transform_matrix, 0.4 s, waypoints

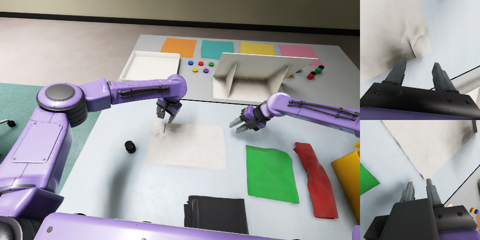R 542 -205 74, 7 48 -87, 36 81 47, 30. L 565 123 84, 6 28 -96, 46 85 27, 60. Base. Head 6 54. Camera 123 7 684, 58 6 -81, 10 -100 0
right matrix: -0.932 0.356 0.071 0.542 0.345 0.806 0.481 -0.205 0.114 0.472 -0.874 0.074; gripper: 0.030
left matrix: -0.887 0.458 0.063 0.565 0.456 0.846 0.277 0.123 0.073 0.275 -0.959 0.084; gripper: 0.060
base: 0.000 0.000 0.000
head: 0.100 0.950

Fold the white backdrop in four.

right matrix: -0.828 0.559 0.045 0.531 0.543 0.778 0.317 -0.208 0.143 0.287 -0.947 0.090
left matrix: -0.718 0.694 0.044 0.566 0.688 0.699 0.198 0.110 0.106 0.173 -0.979 0.093
head: 0.100 0.951
